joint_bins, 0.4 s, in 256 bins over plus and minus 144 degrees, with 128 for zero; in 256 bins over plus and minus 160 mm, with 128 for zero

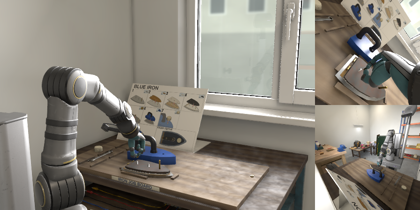R joints -63 -4 -61 123 -23 25 29, 474 2 67, -1 0 -100, 99 -16 -1, 0, tips 15 32 90, 15 51 92, 6 38 53. Torso joints 421. Base. Camera -578 -574 498, 89 42 -19, 42 -91 -1

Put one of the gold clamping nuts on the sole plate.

119 131 117 128 143 126 112 0 128 128 128 128 128 128 128 128 128 128 128 128 128
